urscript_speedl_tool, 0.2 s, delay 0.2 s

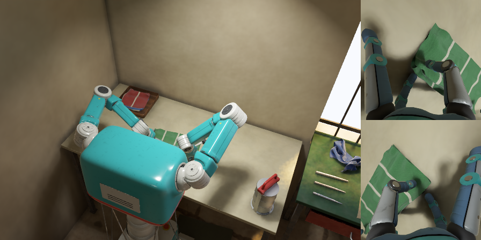R 65 1432 1169, 20 88 42, -36 47 -80, 28, tips 0 -21 123, 96 0 108, 0 21 123, -96 0 108. L -161 1435 1269, 20 88 43, 37 -47 80, 28, tips 0 21 123, 93 0 112, 0 -21 123, -96 0 109. Base. Camera 1460, 0 71 71, 100 0 0

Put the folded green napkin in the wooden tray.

speedl(in_tool([0.001, 0.001, -0.055, 0.00, 0.00, 0.00]), a=5) # right
rq_move(198) # right
set_thumb([0.000, 0.000, 0.000]) # right
set_index([0.000, 0.000, 0.000]) # right
set_middle([0.000, 0.000, 0.000]) # right
set_ring([0.000, 0.000, 0.000]) # right
speedl(in_tool([0.003, -0.001, -0.054, 0.00, 0.00, 0.00]), a=5) # left
rq_move(198) # left
set_thumb([0.000, 0.000, 0.000]) # left
set_index([0.000, 0.000, 0.000]) # left
set_middle([0.000, 0.000, 0.000]) # left
set_ring([0.000, 0.000, 0.000]) # left
set_base([0.000, 0.000, 0.00])
